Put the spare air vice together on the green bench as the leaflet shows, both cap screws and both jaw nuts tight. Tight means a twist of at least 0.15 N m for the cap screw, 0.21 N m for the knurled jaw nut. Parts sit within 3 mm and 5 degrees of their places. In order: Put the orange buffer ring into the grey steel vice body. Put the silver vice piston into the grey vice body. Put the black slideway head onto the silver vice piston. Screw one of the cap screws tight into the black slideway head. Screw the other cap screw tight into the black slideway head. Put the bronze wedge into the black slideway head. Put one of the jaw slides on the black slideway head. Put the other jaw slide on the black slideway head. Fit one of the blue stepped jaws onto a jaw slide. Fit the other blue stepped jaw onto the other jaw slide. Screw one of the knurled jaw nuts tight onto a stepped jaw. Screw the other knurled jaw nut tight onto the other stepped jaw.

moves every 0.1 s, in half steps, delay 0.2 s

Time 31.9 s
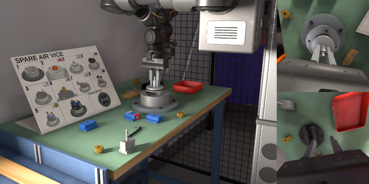C515 R534584642500600500580500440047e579486670 L518586571500600500418500557019e481492530

L500500500
L499504497
L499508497
L501510498
L500510500
L500510500
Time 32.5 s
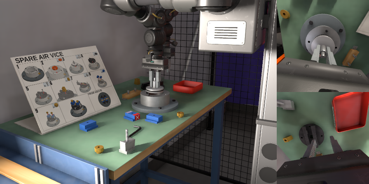C515 R534584642500600500580500440047e579486670 L518587570500600500418500557019e480492530

L500510500
L501510498
L500508500
L500508500
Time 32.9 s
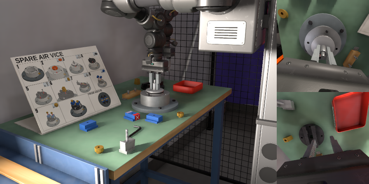C515 R534584642500600500580500440047e579486670 L518589570500600500418500557019e481494530

L500510500
L501510498
L501510498
L501508498
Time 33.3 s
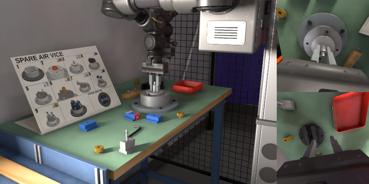C515 R534584642500600500580500440047e579486670 L518591570500600500418500557019e481496530

L500510500
L500510500
L500510500
L501508498
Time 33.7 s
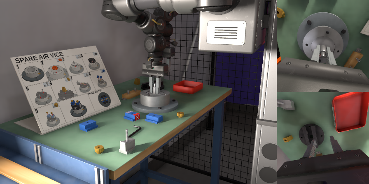C515 R534584642500600500580500440047e579486670 L518594570500600500418500557019e481498530

L501508498
L500510500
L500510500
L501510498
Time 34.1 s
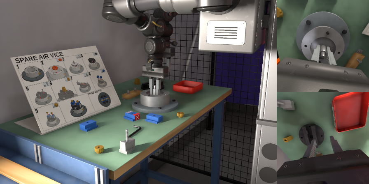C515 R534584642500600500580500440047e579486670 L518596570500600500418500557019e481499530

L501506498
hold
L500498500
hold
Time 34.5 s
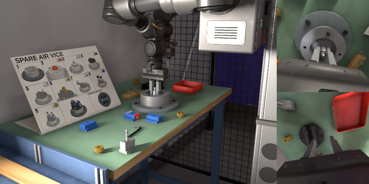C515 R534584642500600500580500440047e579486670 L518598570500600500418500557019e482501530

hold
hold
hold
hold
L501500498500500500513
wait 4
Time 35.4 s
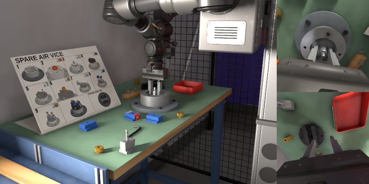C515 R534584642500600500580500440047e579486670 L518598570500600500418500557032e482501530

hold
R472512514500506500529 L500464500
R444526528500512500500 L497430497
R430542535500516500500 L488404484
R441552531500516500500 L476410461e475402467
R461552520502514501500 L460434432e462414444
